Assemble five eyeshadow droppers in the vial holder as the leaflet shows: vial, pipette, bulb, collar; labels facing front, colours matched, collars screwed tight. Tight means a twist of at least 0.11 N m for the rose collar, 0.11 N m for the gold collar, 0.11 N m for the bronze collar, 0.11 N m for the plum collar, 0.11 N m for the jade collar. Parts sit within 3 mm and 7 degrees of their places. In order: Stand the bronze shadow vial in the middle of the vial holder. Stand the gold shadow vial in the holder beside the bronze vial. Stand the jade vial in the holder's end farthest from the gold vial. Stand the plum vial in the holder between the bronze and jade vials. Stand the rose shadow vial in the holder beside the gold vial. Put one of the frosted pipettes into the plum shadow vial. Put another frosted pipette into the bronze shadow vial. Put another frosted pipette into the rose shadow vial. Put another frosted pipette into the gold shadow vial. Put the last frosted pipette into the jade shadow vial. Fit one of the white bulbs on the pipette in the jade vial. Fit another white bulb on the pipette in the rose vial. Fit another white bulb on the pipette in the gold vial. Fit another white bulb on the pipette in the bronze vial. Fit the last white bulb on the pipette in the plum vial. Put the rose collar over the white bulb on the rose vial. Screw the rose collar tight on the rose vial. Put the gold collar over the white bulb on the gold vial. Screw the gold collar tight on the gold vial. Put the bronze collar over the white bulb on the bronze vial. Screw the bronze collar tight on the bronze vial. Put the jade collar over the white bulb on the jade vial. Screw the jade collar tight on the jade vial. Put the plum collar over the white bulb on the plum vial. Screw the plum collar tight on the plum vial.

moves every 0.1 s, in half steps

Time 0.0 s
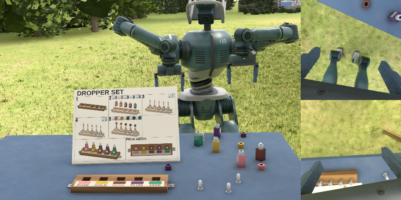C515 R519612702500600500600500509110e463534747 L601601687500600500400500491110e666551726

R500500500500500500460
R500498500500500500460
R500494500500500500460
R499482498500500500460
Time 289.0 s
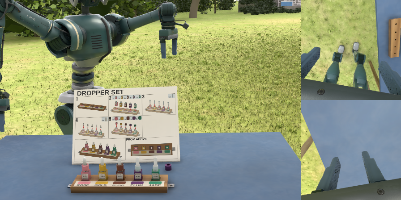C515 R335625618500598480600500501042e346501654 L516571712500600500451500413110e521520788

B461492451
B474495468
B490498486
hold
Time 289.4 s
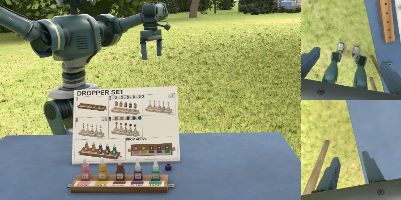C515 R310625631499598480600499491042e323501665 L499570706500600500442500418110e512520780

hold
hold
hold
hold
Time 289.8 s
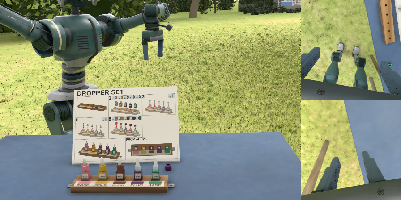C515 R311625630498598480600500491042e325501664 L501571706500600500443500418110e513520780

hold
hold
hold
hold
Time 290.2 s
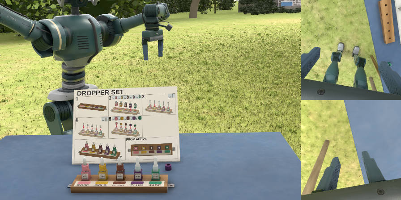C515 R311625630498598480600500491042e324501664 L501571706500600500442500418110e513520780

hold
R504500502
R515504508
R534510519
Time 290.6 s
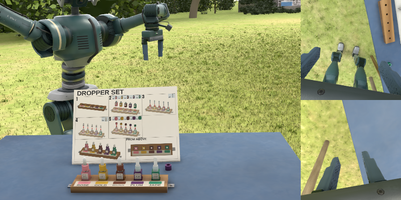C515 R313626631498598480600500491042e324500664 L501571706500600500442500418110e513520780

R569518536
R601526549
R619530552
R624530548
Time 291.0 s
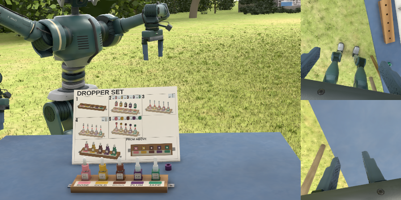C515 R334631641498598480600500491042e325502661 L501571706500600500442500418110e513520780

R627530542502502499500
R627528537504504499500
R628528534507506499500
R630526534509508498500
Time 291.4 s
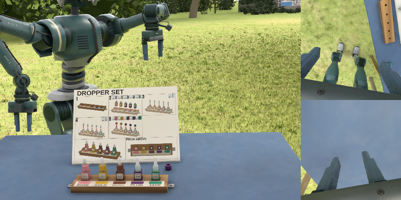C515 R361637648497599483599500488042e328514651 L501571706500600500442500418110e513520780

R630524534510508497500
R630524534512508498500
R629522535512510498500
R629520538512510498500
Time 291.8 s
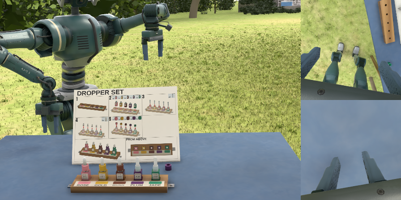C515 R385641655498600491598501482042e332538641 L501571706500600500442500418110e513520780

R627516542510510497500
R628514547510508497500
R625514549510508497500
R615516547507506496500
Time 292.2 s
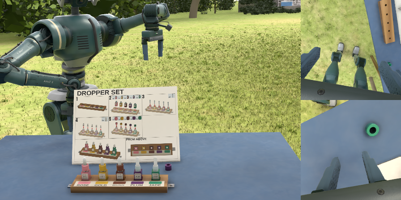C515 R414644665499600499597500476042e345567637 L501571706500600500442500418110e513520780

R584518534
R549516521502500499500
R519512510
R505506503
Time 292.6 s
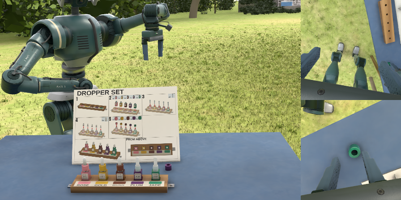C515 R424647669500600500597500475042e356579639 L501571706500600500442500418110e513520780

R500504500
hold
hold
hold
R506502500
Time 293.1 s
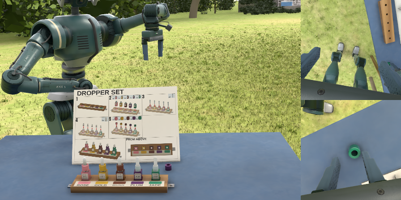C515 R424648669500600500597500475042e356579639 L501571706500600500442500418110e513520780

R508506501
R510512502
R508516501
R506522500
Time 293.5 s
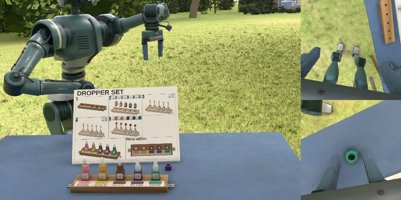C515 R426650669500600500597500475042e358581640 L501571706500600500442500418110e513520780

R502524499
R498520501
R498516501
R500508500
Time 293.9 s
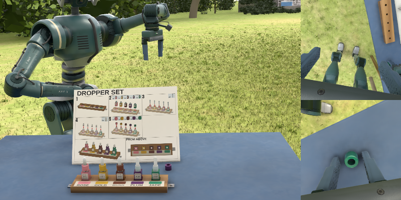C515 R426654669500600500597500475042e358582640 L501571706500600500442500418110e513520780

hold
hold
R500500500500500500472
hold
hold
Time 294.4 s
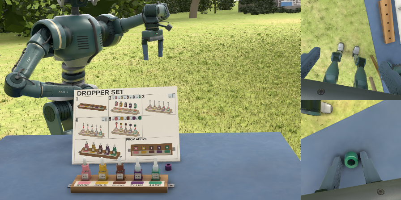C515 R426655669500600500597500475030e358583641 L501571706500600500442500418110e513520780

hold
hold
hold
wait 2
R500480500500498500500
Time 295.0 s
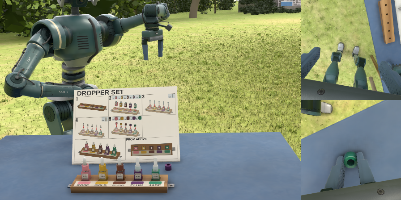C515 R426655669500600500597500475023e358583641 L501571706500600500442500418110e513520780

R497460497500494500500
R487446488500486500500
R472444476498478501500
R454444460498466501500
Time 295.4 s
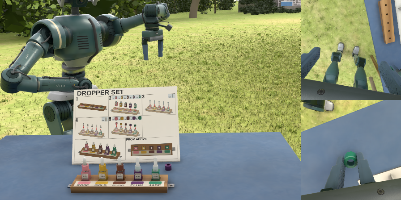C515 R423645667500600500599500485023e355576638 L501571706500600500442500418110e513520780

R437448443500454500500
R426454434500442500500
R422462429498432501500
R424466428498428501500
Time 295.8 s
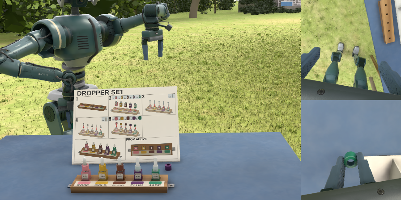C515 R408635654500600499597500524023e340554637 L500571706500600500442500418110e513520780

R430466429500426500500
R433466426500422500500
R435468426498422501500e462418532
R435470426498422501500
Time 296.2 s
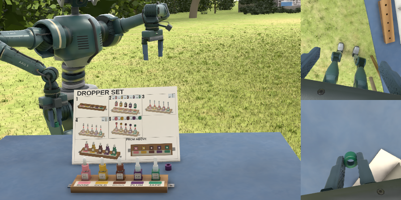C515 R394628639501600499570500571023e330533643 L501571706500600500442500418110e513520780

R437468425498422501500
R433468423500424503500
R430468423500424503500
R426468421498428501500
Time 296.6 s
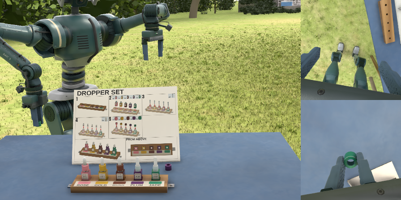C515 R380622623500600500523500597023e325522649 L501571706500600500442500418110e513520780

R423466418498432501500
R423468421500442503500
R428470427500452503500
R445478447498468501500
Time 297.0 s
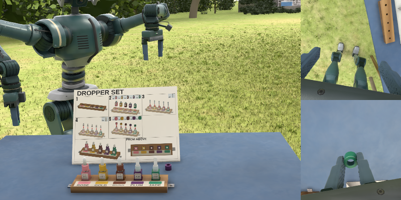C515 R366616609500600500486500599023e323518653 L501571706500600500442500418110e513520780

R465486464498482501500
R483494483
R495498494500498500500
hold
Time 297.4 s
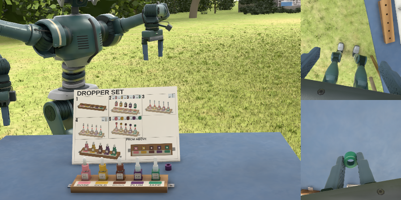C515 R359613602500600500474500597023e322518654 L501571706500600500442500418110e513520780

hold
B501500501
B508501510
B521504527
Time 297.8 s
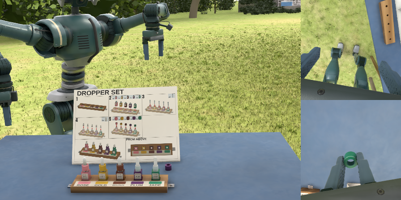C515 R363613601500600499473501596023e324518653 L502570707500600500444500417110e514520781

B535507545
R510500499501498502500 B545510558
R506500500 B550511563
B547511560
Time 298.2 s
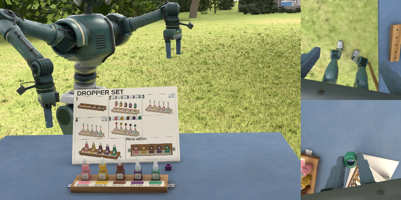C515 R409613590500600500456500590023e357518636 L529571718500600500459500409110e525520792

B540509551
B527506536
B513502518
B509499512
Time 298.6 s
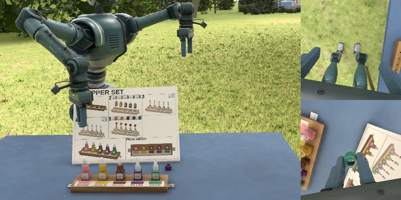C515 R434613588499600500448500585023e383518628 L542571726500600500467499406110e533520801

B518498523
B533498543
B546498558
B552497564
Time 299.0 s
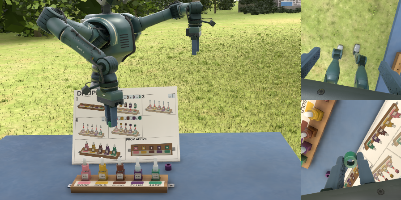C515 R468613585500600500437500578023e407518619 L557571736500600500480500402110e537520808

B550497561
B541498552
B529498537
B513499517
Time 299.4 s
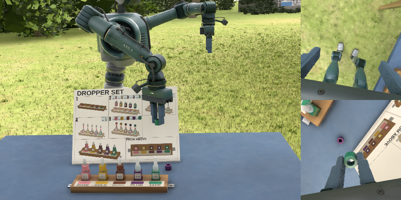C515 R505613586499600500428500569023e444518611 L573571748500600499493499400110e544520817

hold
hold
hold
hold
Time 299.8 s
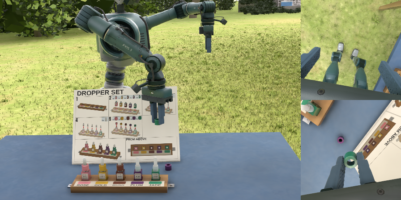C515 R503613586500600500428500569023e445518611 L571571747500600500493500400110e544520818

hold
hold
hold
hold
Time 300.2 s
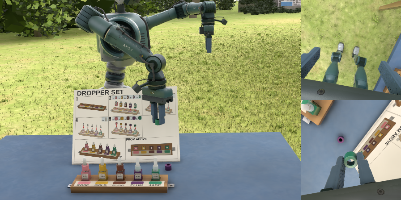C515 R504613586500600500428500569023e445518611 L572571748500600500493500400110e544520818

hold
R500500497
R498500488500498500500
R497502471500494500500
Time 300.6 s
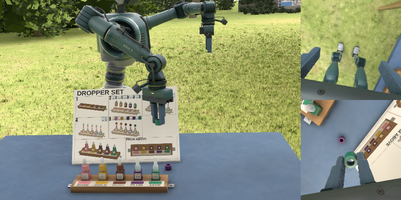C515 R504613585500600500427500568023e445518611 L572571748500600500493500400110e544520818

R491500440498482501500
R487496409498470501500
R485496401498462501500
R486502405497460500500
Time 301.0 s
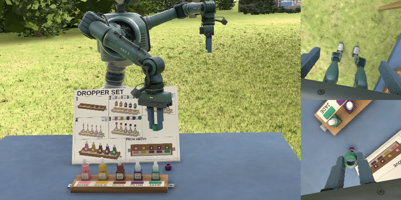C515 R501613567499600500414500551023e448524609 L572571747500600500493500400110e544520818

R488516414497462500500
R493530423500466500500
R495546441500472500500
R498554463500478500500
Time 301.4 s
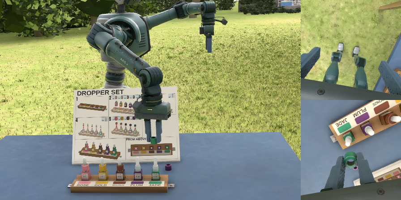C515 R500620553500600500405500530023e455534606 L572571747500600500493500400110e544520818

R499550480500486500500
R498540491
R499524498497498500500
R500508500
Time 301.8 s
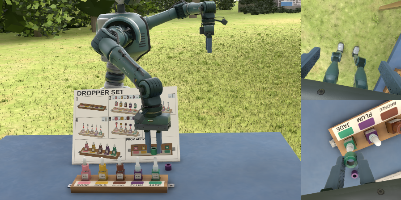C515 R499627551500600500403500525023e459539605 L572571747500600500493500400110e544520818

R500500500500500500500
hold
hold
hold
R501502502
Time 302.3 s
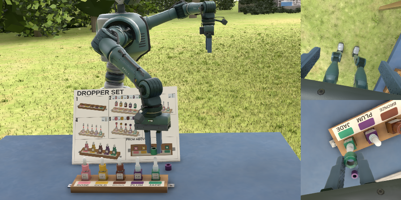C515 R499627551500600500403500525023e459539605 L572571748500600500493500400110e544520818

R503504500
R503508500500500503500
R503510500
R503512500
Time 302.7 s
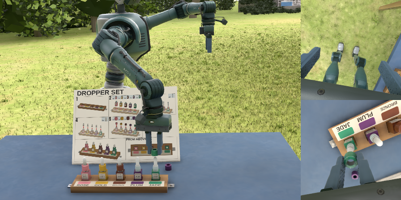C515 R500628551499600500403499525023e460540605 L572571748500600500493500400110e544520818

R500512500
R500512500
R500512500
R500512500
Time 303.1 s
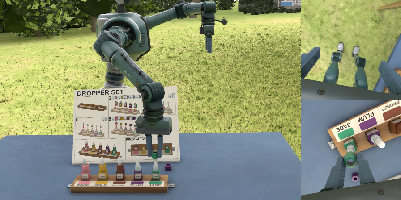C515 R500630551499600500403499525023e461542605 L572571748500600500493500400110e544520818

R500512500
R500512500
R500512500
R500512500
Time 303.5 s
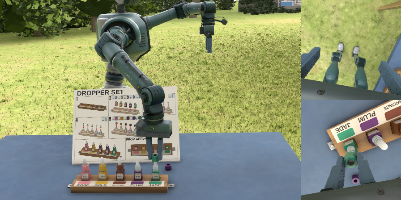C515 R500633551499600500403499525023e462543605 L572571748500600500493500400110e544520818

R500512500
R500512500
R500512500
R500512500
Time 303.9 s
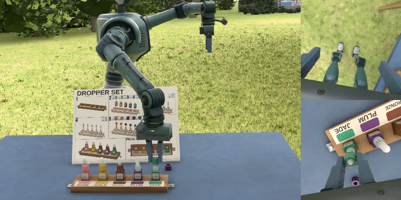C515 R500636551499600500403499525023e463544605 L572571748500600500493500400110e544520818

R500512500
R500512500
R500512500
R500512500
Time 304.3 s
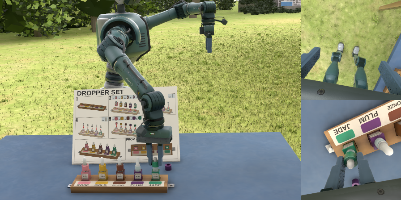C515 R500638551499600500403499525023e464546605 L572571748500600500493500400110e544520818

R500508500
hold
hold
R500504500500546500500
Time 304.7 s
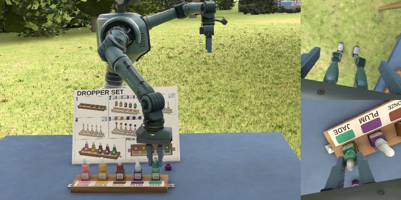C515 R500639551499600500404499528023e464546605 L572571748500600500493500400110e544520818

R500504500500594500500
R500504500500616500500
R498504501500616500500
R498504501500616500500
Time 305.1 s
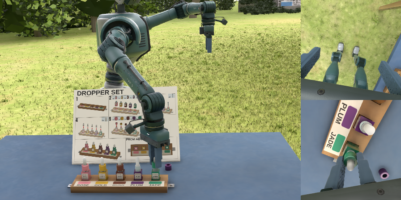C515 R500639551499600500454500589023e464546605 L572571748500600500493500400110e544520818

R498506501500618500500
R498506501500620500500
R500506503500618500500
R500506503500616500500
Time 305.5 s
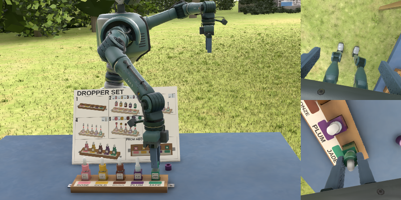C515 R500639551499600499536501593023e464546605 L572571748500600500493500400110e544520818

R500506503502618499500
R500506503502618499500
R500506503502618499500
R500506503502618499500
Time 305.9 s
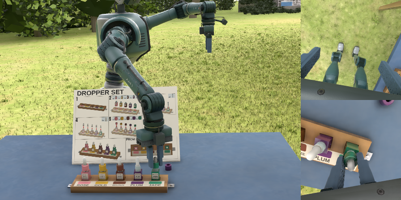C515 R500639551499600499593501536023e464546605 L572571748500600500493500400110e544520818

R501506504502618499500
R501506504502618499500
R501506504502618499500
R501506504502618499500
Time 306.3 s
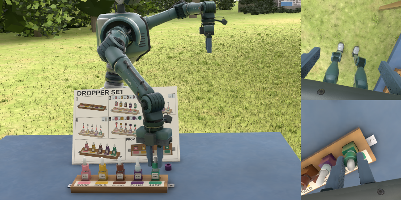C515 R500639551499600499589501454023e464546605 L572571748500600500493500400110e544520818

R503506503502618499500
R503506503502618499500
R503506503500618497500
R503506503500618497500
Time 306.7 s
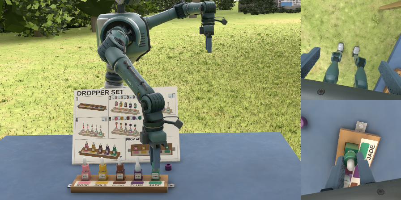C515 R500639551499600499524499403023e464547605 L572571748500600500493500400110e544520818

R503506503500616497500
R503506503502616499500
R504506502502610499510
R504504502500572500508
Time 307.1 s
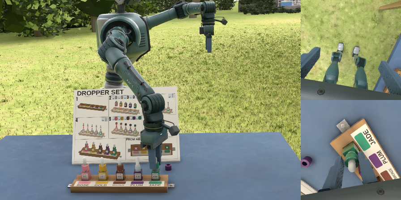C515 R500640551499600500449499414032e464547605 L572571748500600500493500400110e544520818

R500502500
hold
R500500500500500500500
R500500500
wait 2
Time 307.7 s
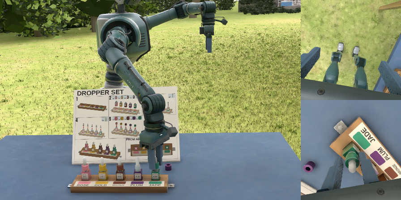C515 R500640551498600500444499417031e464547605 L572571748500600500493500400110e544520818

hold
hold
R500500500500452500500
R500500500500404500500
R500500500500382500500
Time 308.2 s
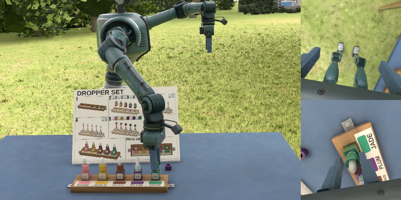C515 R500640551499600500485499401031e464547605 L572571748500600500493500400110e544520818

R499500498500380500500
R502498499501380502500
R500498500501380502500
R500500500501378502500
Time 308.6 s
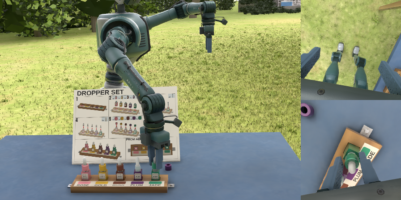C515 R500640551499600500565501424031e464547605 L572571748500600500493500400110e544520818

R499502498500380500500
R500502500500380500500
R500500500500380500500
R500498500501378502500
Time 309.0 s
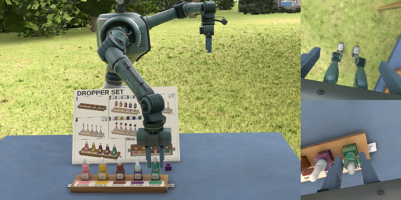C515 R500640551499600500600501501031e464547605 L572571748500600500493500400110e544520818

R500500500500378503500
R500502500500380500500
R500500500500380500500
R500498500500380500500
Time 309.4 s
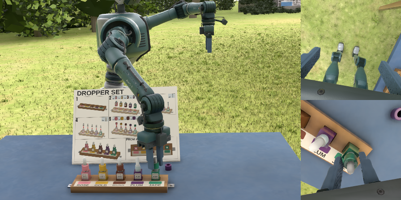C515 R500640551499600500564500577031e464547605 L572571748500600500493500400110e544520818

R500500500498380501500
R500500500498380501500
R500500500501378502500
R500500500501378502500
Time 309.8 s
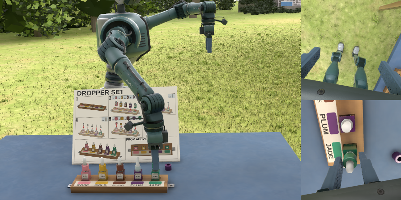C515 R500640551499600500482500598031e464547605 L572571748500600500493500400110e544520818

R500502500500380500500
R500500500498380501500
R500500500498378501500
R500500500500378500500
